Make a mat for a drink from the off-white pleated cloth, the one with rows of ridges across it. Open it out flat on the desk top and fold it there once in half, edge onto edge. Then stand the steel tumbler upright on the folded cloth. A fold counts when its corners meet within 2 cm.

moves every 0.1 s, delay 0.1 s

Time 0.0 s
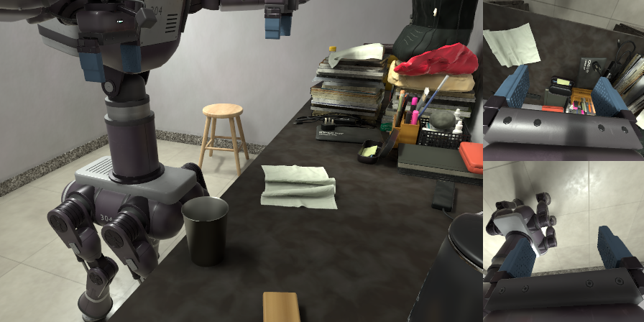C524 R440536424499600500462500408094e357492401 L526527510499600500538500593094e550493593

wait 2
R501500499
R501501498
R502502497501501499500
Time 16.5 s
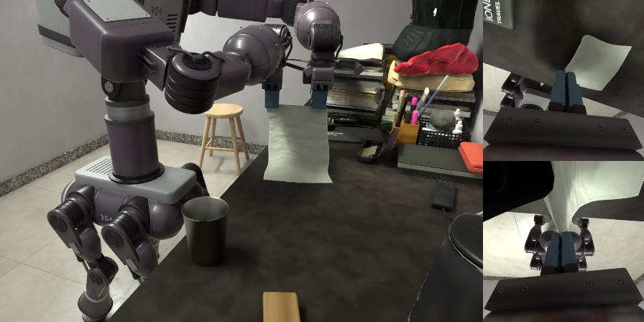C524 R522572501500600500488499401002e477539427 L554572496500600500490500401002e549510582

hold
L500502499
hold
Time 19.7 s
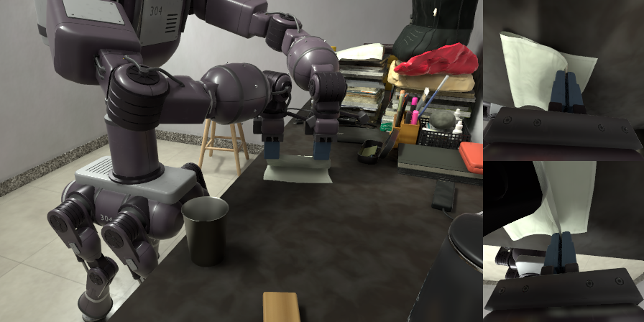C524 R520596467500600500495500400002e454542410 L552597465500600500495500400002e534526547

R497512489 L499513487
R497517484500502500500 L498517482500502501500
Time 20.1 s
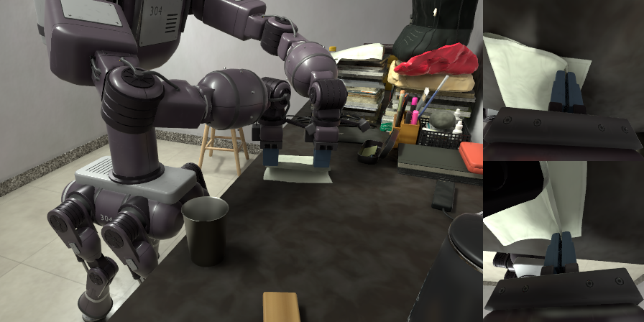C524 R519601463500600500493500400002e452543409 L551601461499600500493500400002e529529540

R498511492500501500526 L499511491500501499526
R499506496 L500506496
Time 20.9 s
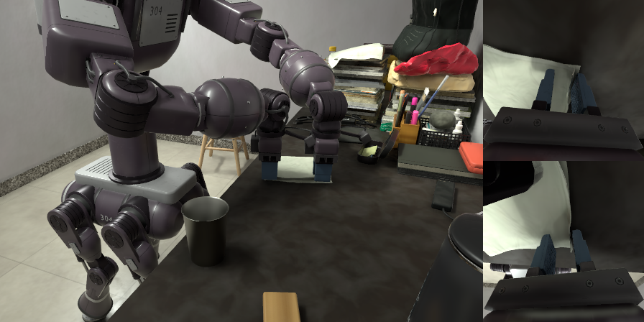C524 R518605459500600500491500400028e449544408 L551606456500600500491500400028e522531533

R500481500 L500481500
R501476501 L501476500e512484507
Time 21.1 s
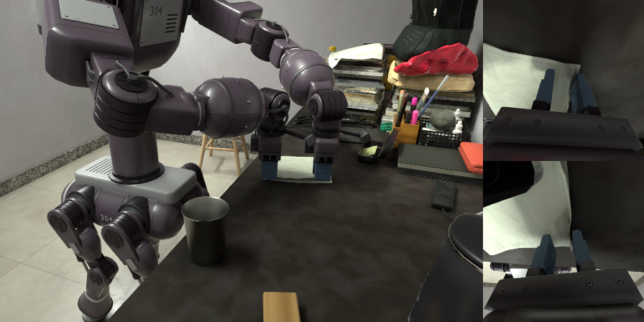C524 R518604459500600500491500400028e449544407 L551605456500600500492500400028e523531534

R500478500 L500478500
R500487500 L500487500
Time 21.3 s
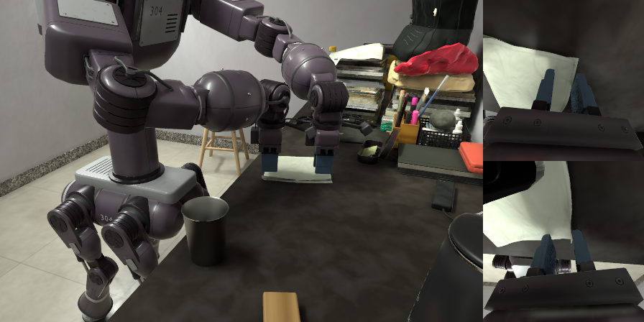C524 R518599459500600500491500400028e450541407 L551600457500600500492500400028e526527535

hold
R500500500
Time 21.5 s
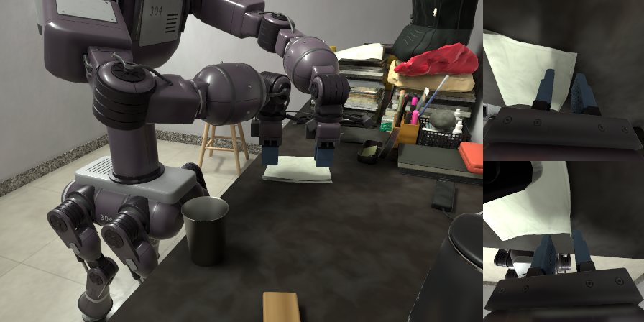C524 R518595459500600500491500400028e450540406 L551596457500600500492500400028e527525536

hold
L500499500
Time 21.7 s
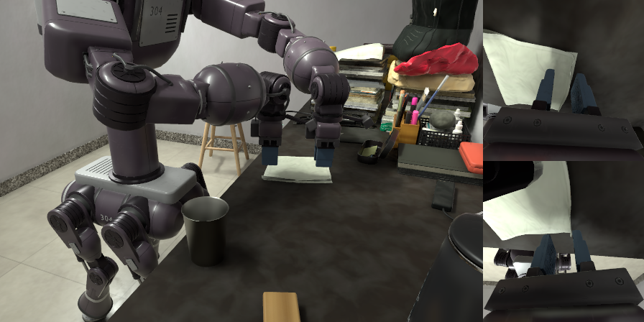C524 R518596459500600500491500400028e450540406 L551596456500600500492500400028e527525536

hold
L500499500
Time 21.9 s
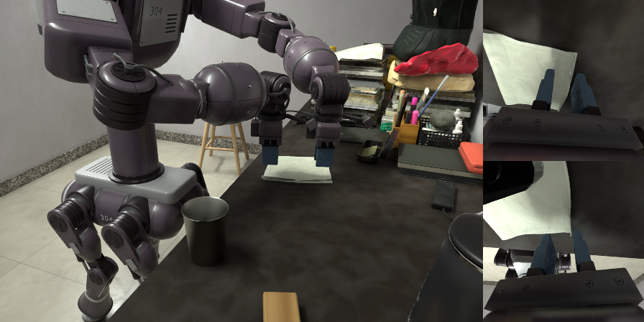C524 R518595459500600500491500400028e450540406 L551596457500600500492500400028e527525536

L500499500
hold
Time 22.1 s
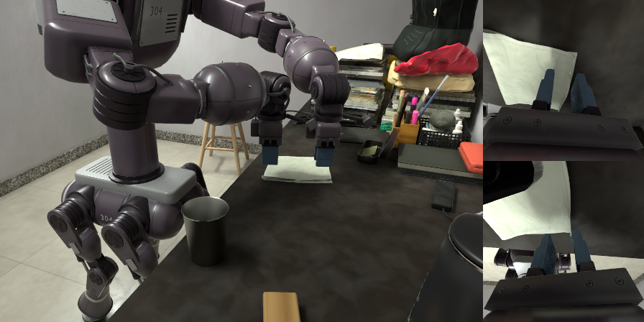C524 R518595459500600500491500400028e450540406 L551596456500600500492500400028e527525536

hold
hold
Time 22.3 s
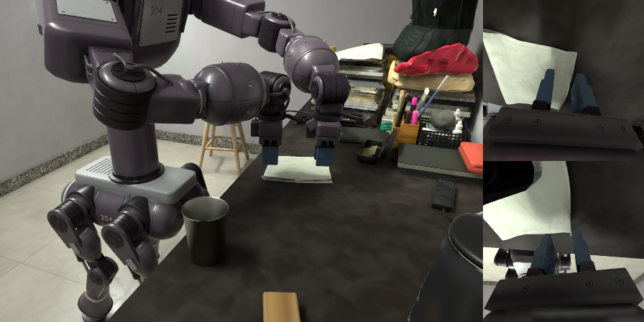C524 R518595459500600500491500400028e450540406 L551596456500600500492500400028e527525536

R497492494 L500493508
R493484486 L500485517
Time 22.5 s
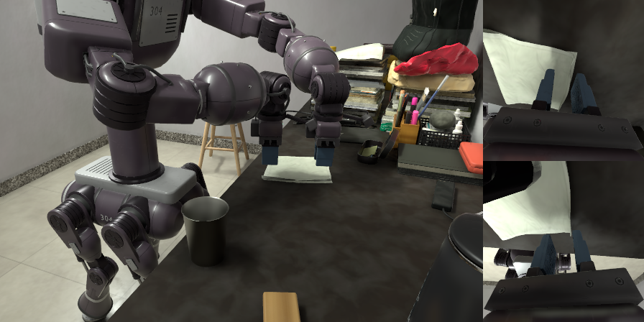C524 R518595459500600500491500400028e450540406 L551596457500600500491500400028e527525536

R488477474 L502477529
R483475465500499500540 L501474537
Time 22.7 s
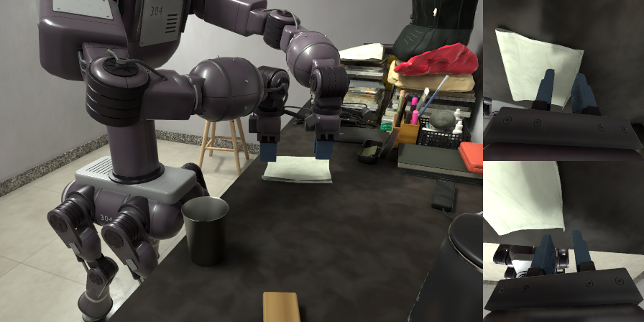C524 R516591455500600500491500400028e448538404 L551592461500600500491500400028e531523541

R480475459500499500540e469471477 L502474544e528482551
R479476458500500500540e467469478 L502477547e524482552
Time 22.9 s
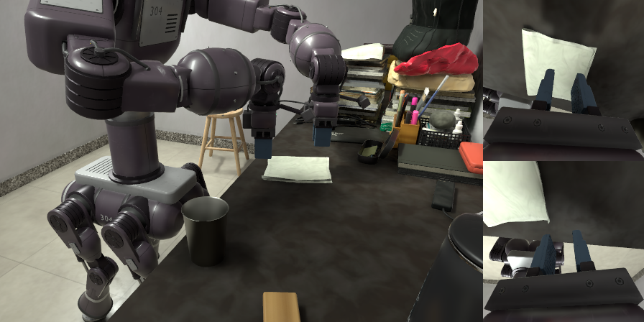C524 R512585447500600500492500400028e442533399 L551586470500600500491500400028e538520551

R479477457499500500540 L502481550500500500500
R478480456499500500540 L502484550
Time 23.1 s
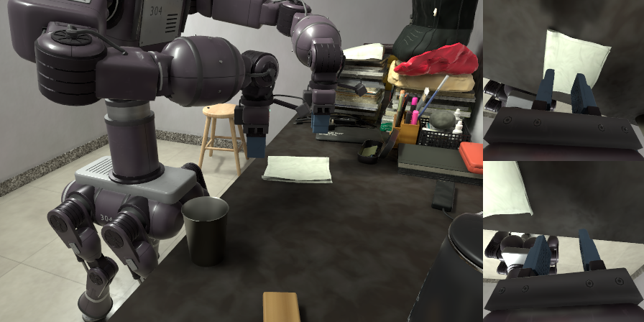C524 R508580438500600500492500400051e435526394 L552581480500600500492500400028e543516562

R478484455500500500536 L502485551
R477487453 L502485551
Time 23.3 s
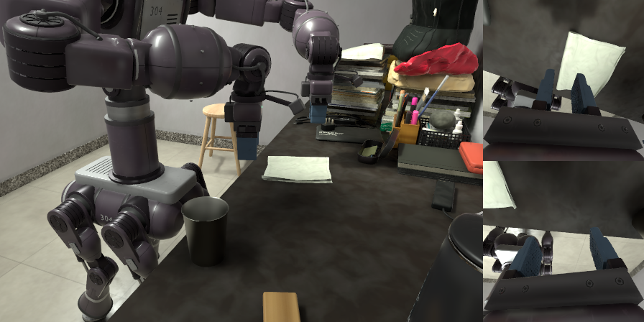C524 R503576428500600499492499400080e427520391 L552578491501600500492500400028e547514573

R477491452 L502486551e505485550
R477493452 L502486551
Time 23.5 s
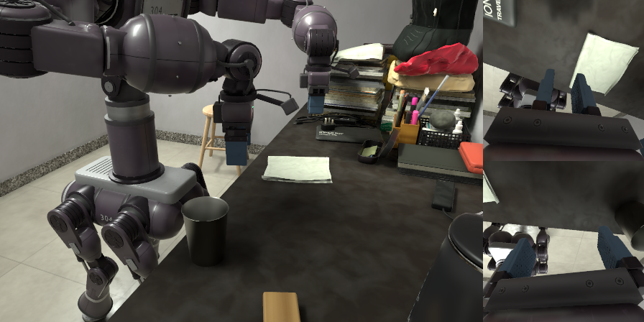C524 R498574418500600500492500400094e419514389 L553575501500600500492500400028e549512584

R477496452 L502485551
R477499453499500500500 L501486551
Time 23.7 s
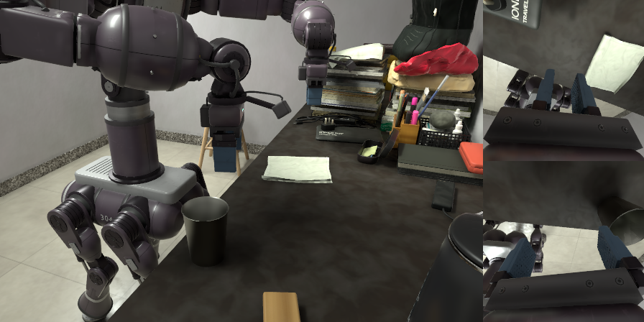C524 R493573408500600500492500400094e412509387 L553572512500600500492500400028e549508595

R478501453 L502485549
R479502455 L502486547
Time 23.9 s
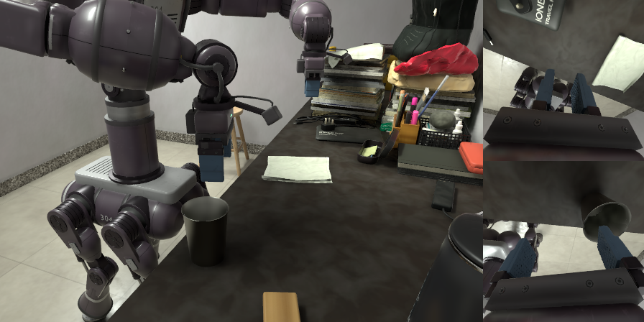C524 R488573398500600500492500400094e406504387 L554569523500600500492500400028e548505606

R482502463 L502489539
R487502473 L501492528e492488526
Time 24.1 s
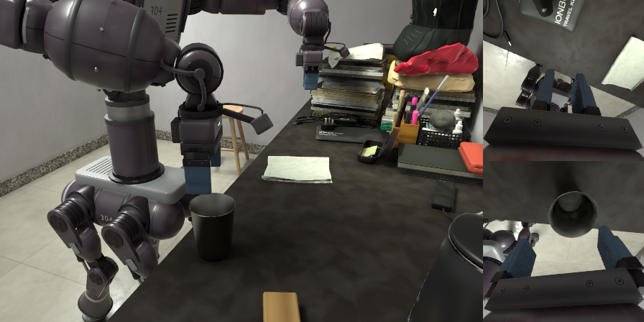C524 R483573388500600500492500400094e401501387 L554566533500600500492500400028e547503616

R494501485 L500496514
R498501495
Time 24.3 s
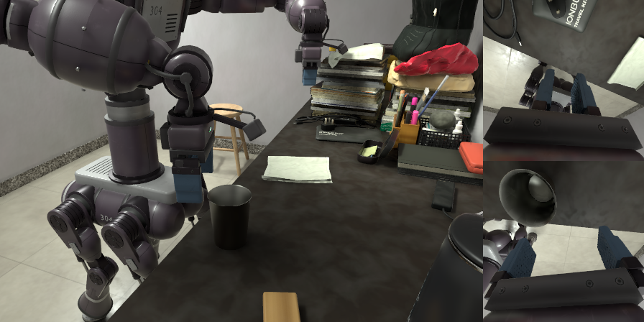C524 R481574383500600500491500400094e399499388 L554564538500600500492500400028e545500622

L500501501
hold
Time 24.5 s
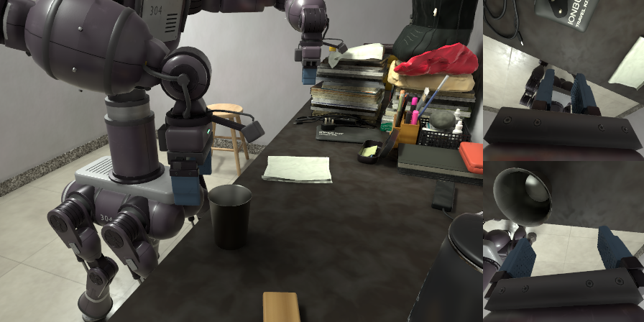C524 R481574383500600500492500400094e398499388 L554564538500600500492500400028e544499623

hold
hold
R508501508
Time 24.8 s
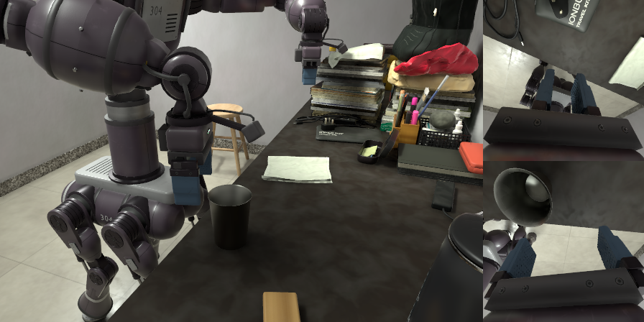C524 R481574383500600500492500400094e398499388 L554564538500600500492500400028e544499623

R516503516e513509499
R522504523
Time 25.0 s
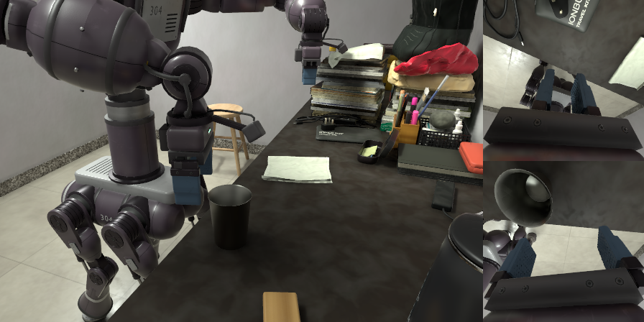C524 R482574384500600500492500400094e399500388 L554564538500600500492500400028e544499623

R524506524
R520518518
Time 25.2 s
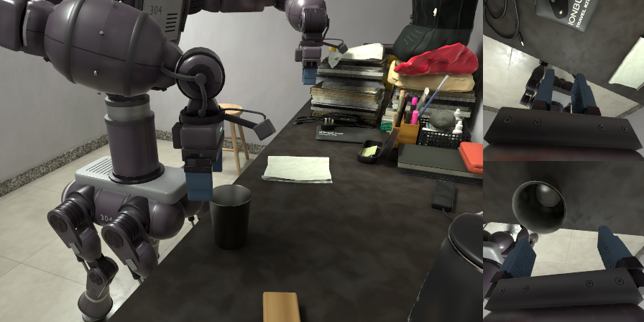C524 R487574389500600500492499400094e403502387 L554564538500600500492500400028e544499623

R514530509
R509534503
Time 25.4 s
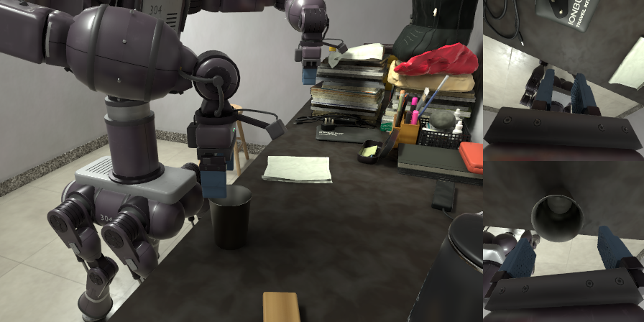C524 R491578393500600499492499400094e408507387 L554564538500600500492500400028e544499623

R506531500
R504524499
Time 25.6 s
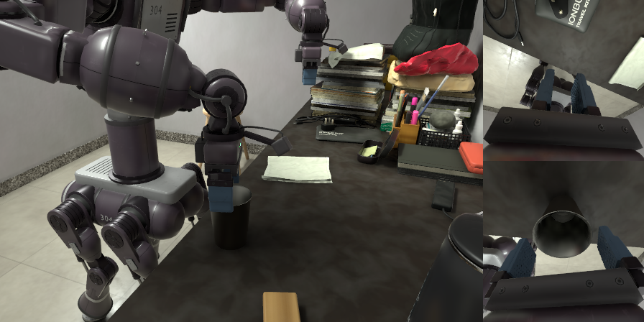C524 R493585394499600500492499400094e410513388 L554564538500600500492500400028e544499623

R502519499
R501510500
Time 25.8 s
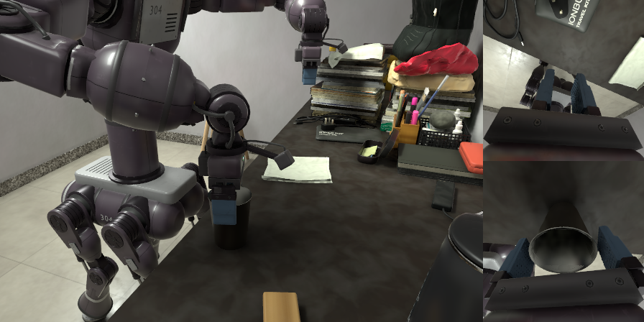C524 R494591394500600500492499400094e412516389 L554564538500600500492500400028e544499623

R500503500
hold
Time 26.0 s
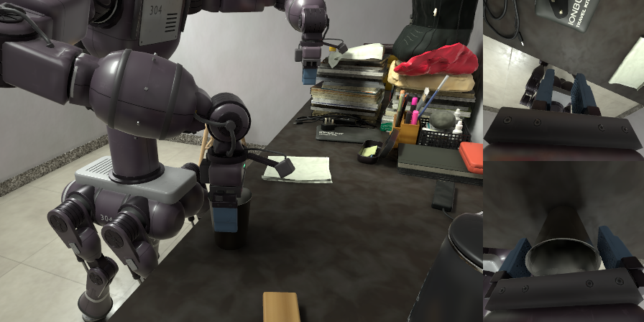C524 R495593394500600500492500400094e412518389 L554564538500600500492500400028e544499623

R500500500500500500495
hold
hold
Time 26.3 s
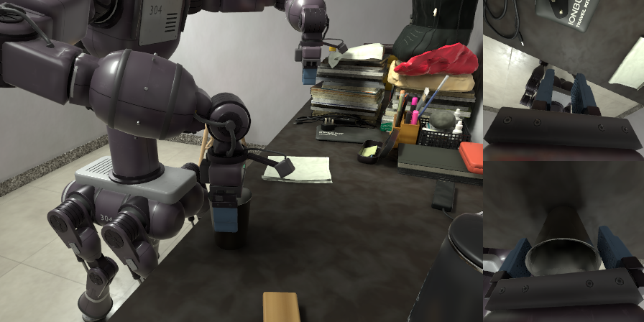C524 R495593394500600499492499400094e412518389 L554564538500600500492500400028e544499623

R500500500500500500495
hold
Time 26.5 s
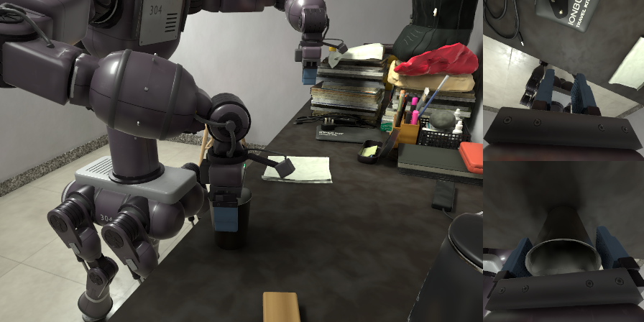C524 R495593394500600499492499400089e412518389 L554564538500600500492500400028e544499623

R500500500500500500495
hold
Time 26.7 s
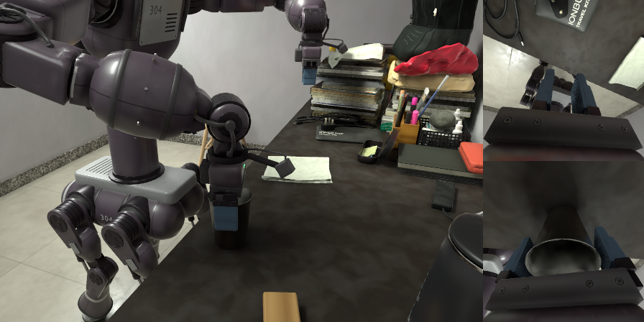C524 R495593394500600499492499400084e412518389 L554564538500600500492500400028e544499623

R500500500500500500495
hold
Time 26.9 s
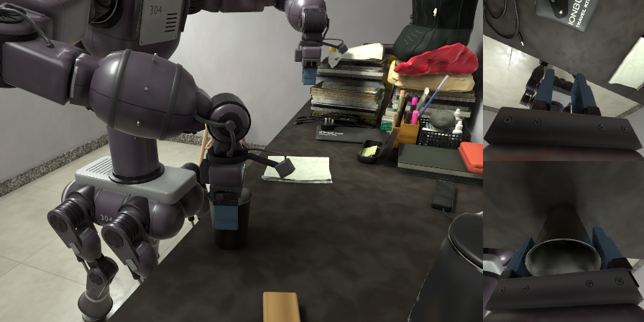C524 R495593394500600499492499400080e412518389 L554564538500600500492500400028e544499623

R500500500500500500495
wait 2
R501490501500500500504
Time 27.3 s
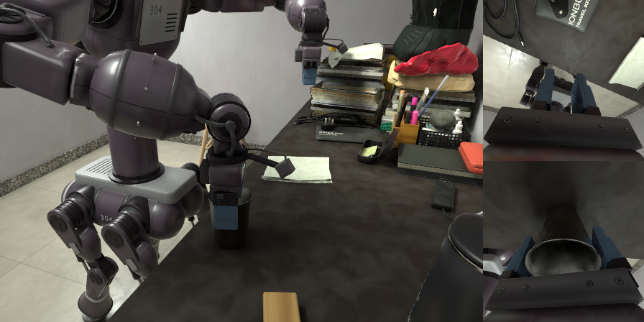C524 R495593394500600499492499400079e412518389 L554564538500600500492500400028e544499623

R502479504
R507469513
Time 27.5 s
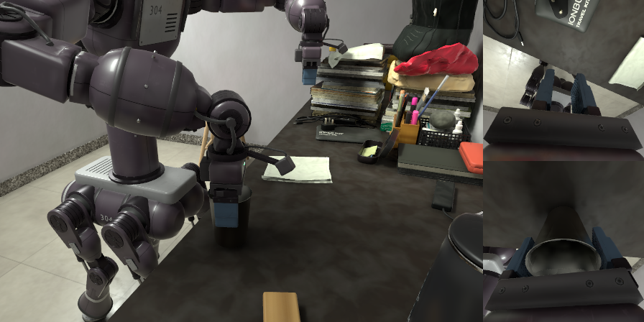C524 R495591394500600499492499400079e412517389 L554564538500600500492500400028e544499623

R512468524
R520477535
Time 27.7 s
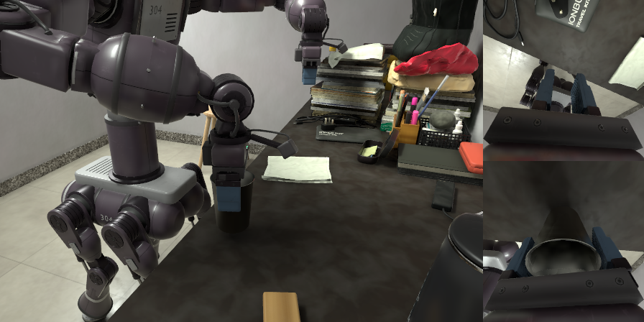C524 R497582399500600499492499400079e414514388 L554564538500600500492500400028e544499623

R524490543
R525498547e532515506
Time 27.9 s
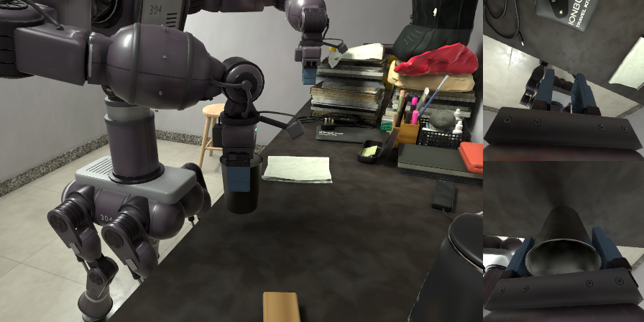C524 R503580408500600499492499400079e419516389 L554564538500600500492500400028e544499623

R526500547501500500500e534515508
R526500547e536516510
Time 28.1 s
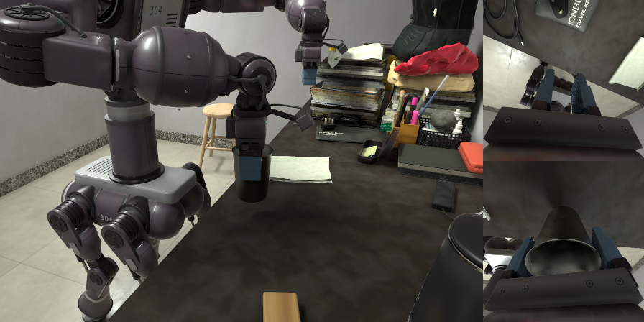C524 R507580416500600499492499400079e423518390 L554564538500600500492500400028e544499623

R526500546
R525500547
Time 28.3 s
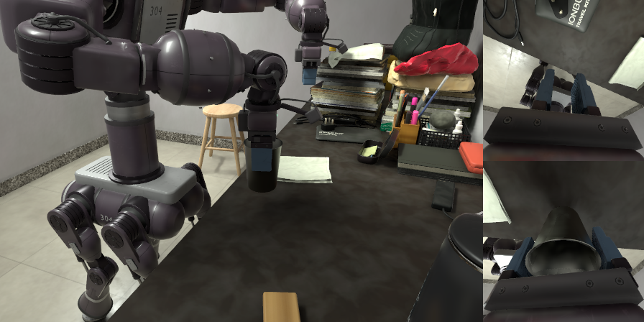C524 R512579426500600500492500400079e430521392 L554564538500600500492500400028e544500623

R526500547
R526500547
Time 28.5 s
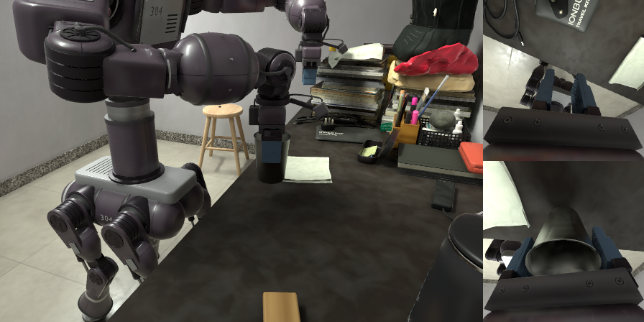C524 R518579436500600499492499400079e438525395 L554564538500600500492500400028e545500623

R526500546
R526500546501500500500
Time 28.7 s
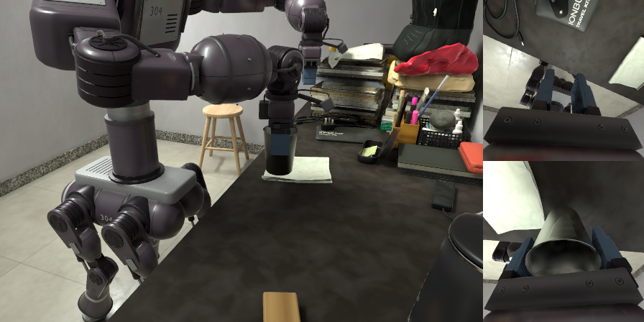C524 R524580446500600499492499400079e447529399 L554564538500600500492500400028e544500623

R525502546
R524510545
